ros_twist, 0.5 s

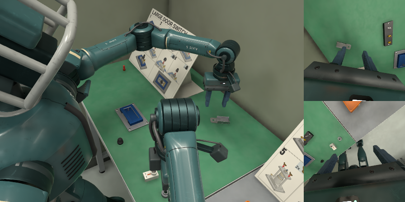R 337 -103 229, 0 0 -100, 0 -100 0, 110. L 555 267 134, 0 0 -100, -100 8 0, 50. Base. Camera 276 -390 721, 5 76 -65, 100 -6 1

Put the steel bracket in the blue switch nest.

right_twist: {linear: {x: 0.000, y: 0.000, z: 0.000}, angular: {x: 0.00, y: 0.00, z: 0.00}}
right_gripper: {position: 0.110}
left_twist: {linear: {x: 0.055, y: 0.034, z: -0.065}, angular: {x: 0.01, y: -0.01, z: 1.24}}
left_gripper: {position: 0.050}
cmd_vel: {linear: {x: 0.000, y: 0.000}, angular: {z: 0.000}}
